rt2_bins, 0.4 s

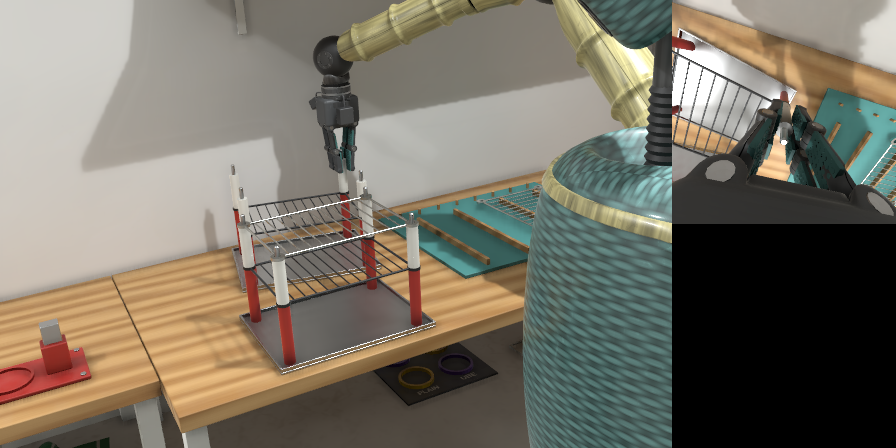R 870 -239 183, 0 0 -100, -32 -95 0, 15. Base. Camera -314 829 651, 70 -61 -36, -68 -73 -8

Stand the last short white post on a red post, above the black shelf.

0 128 128 128 128 128 128 167 128 128 128
